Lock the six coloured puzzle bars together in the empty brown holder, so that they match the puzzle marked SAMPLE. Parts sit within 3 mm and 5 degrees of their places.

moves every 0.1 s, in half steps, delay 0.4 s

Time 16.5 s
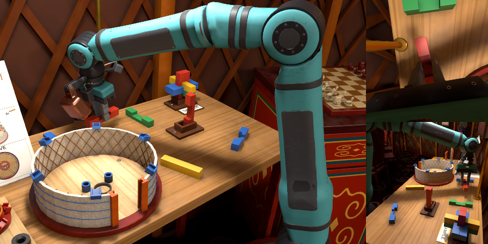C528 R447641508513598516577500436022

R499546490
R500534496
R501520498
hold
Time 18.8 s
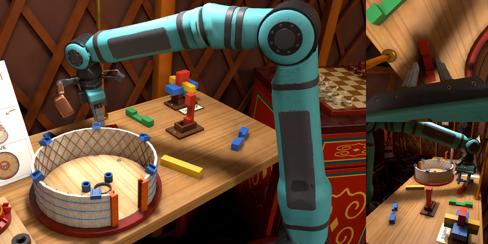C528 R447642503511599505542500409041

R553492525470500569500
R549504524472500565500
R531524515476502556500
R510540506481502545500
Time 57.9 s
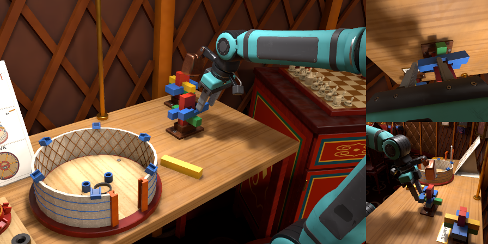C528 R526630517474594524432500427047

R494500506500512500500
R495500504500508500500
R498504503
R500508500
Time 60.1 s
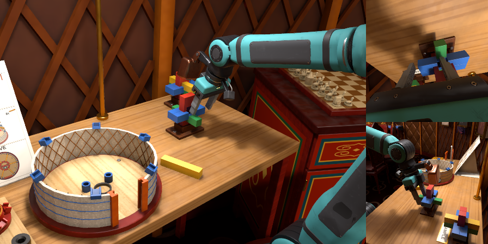C528 R523635518477594527425500434060

R507474381502486501500
R504492353501480503500
R501504339502476504500
R499512335502470504500
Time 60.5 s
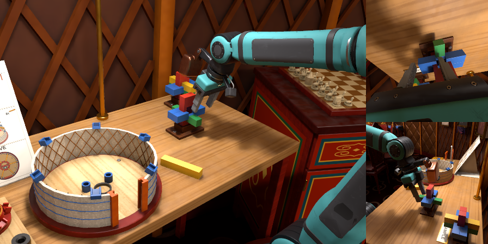C528 R524631516477594526425500434044

R498518337501470503500
R496524343501470503500
R493528351500472504500
R490538363500474504500
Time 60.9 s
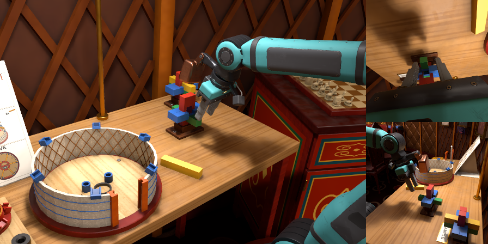C528 R524629495474593525432500427042

R487544375498476503500
R483558401499482502500
R481564426497486501500
R483552456
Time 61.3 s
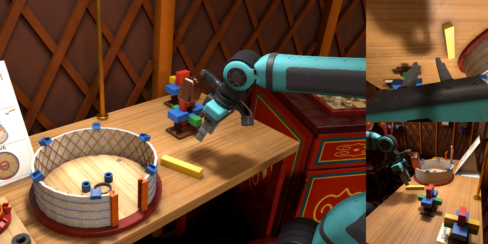C528 R524633472469592523443501418042

hold
hold
hold
hold
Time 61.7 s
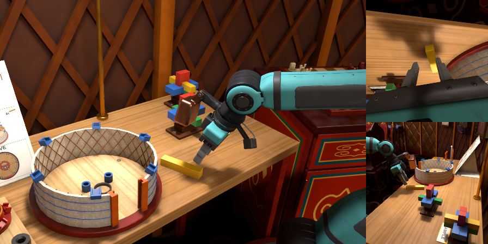C528 R521641458466592520451501413042

hold
hold
hold
R498502499
R497502501
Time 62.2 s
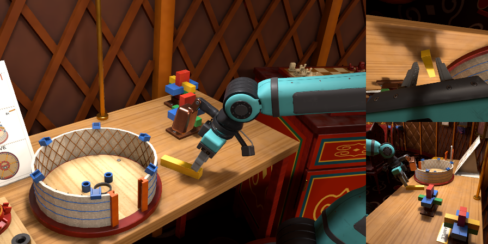C528 R520644456466592518452500412042

hold
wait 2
R500500500
R497510501
R493522503
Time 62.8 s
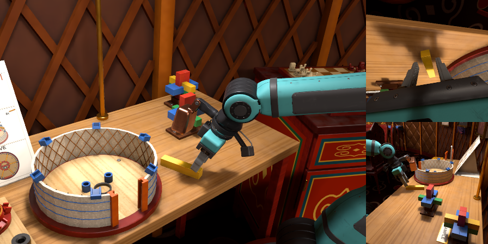C528 R520644456466592518452500412042

R491530503
R490532505
R490530505502500501500
R492526505
R493518503
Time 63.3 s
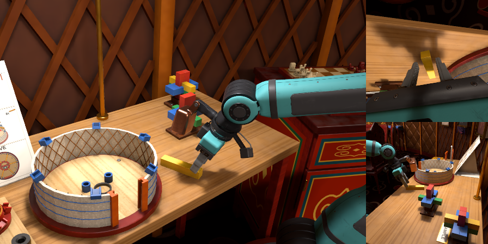C528 R520646456466592518452500412042

hold
R499504502
R500500500500500500460
R500500500500500500460
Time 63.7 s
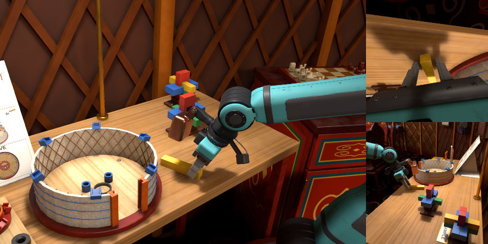C528 R518651457465592519452500412042

R500500500500500500468
hold
hold
hold
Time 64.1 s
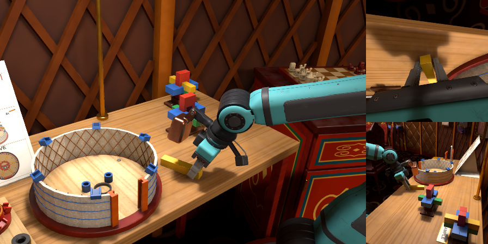C528 R518652457465592519452500412023

R502478504
R508456510500502500500
R518432524500508500500
R533422540500516500500
R549422565500526500500
R565426587502534501500
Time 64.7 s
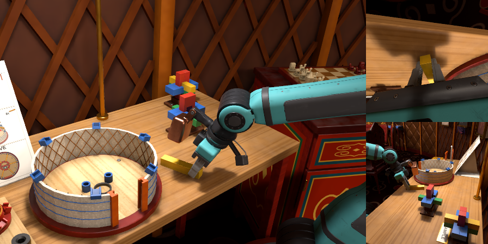C528 R518651457465592519452500412023

R575436602503538499500
R576448608503540499500
R566464609503536499500
R550480603503532499500
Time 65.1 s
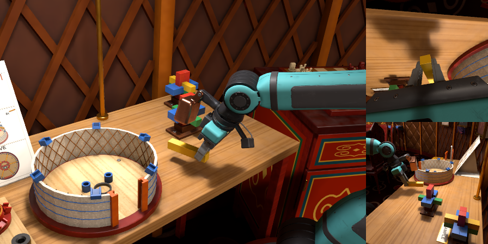C528 R523640464467592521446499416023

R527498591503522499500
R507510578503516499500
R496512554
hold
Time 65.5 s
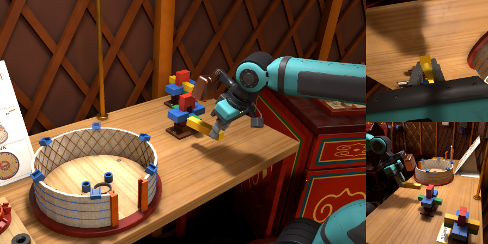C528 R533632479471592527431499428023

hold
hold
R502500501
hold
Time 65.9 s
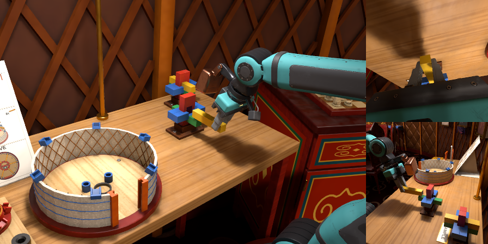C528 R535633490473592530425500434023

R500500500
R496502507
R492502512
R488502516
R488502516
R487500513
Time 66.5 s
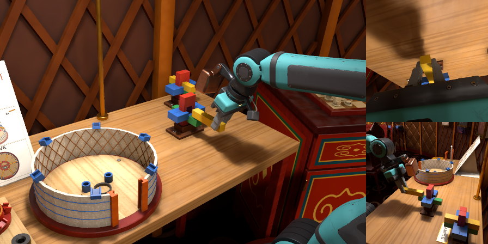C528 R535634491474591530424500435023

R488500511
R487498513
R484498518
R478498526
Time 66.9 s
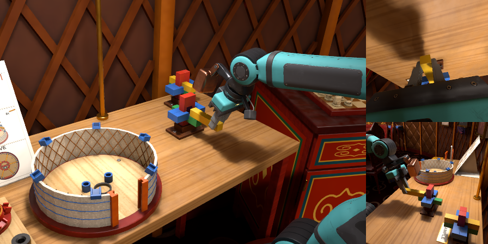C528 R533634493474592530424500434023

R471498534
R464498541
R457498548
R455498552
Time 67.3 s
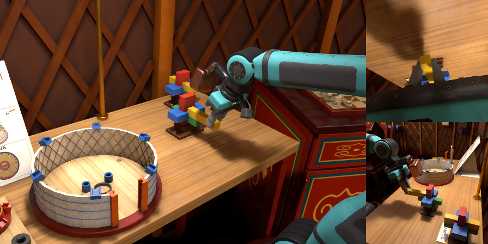C528 R531634496474592530424500434023

R455500552
R462500545
R470500535
hold
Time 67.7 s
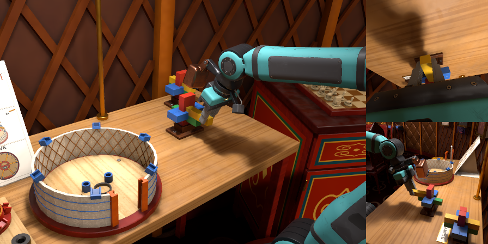C528 R526634502474592530424500434023

hold
R498498503
hold
hold
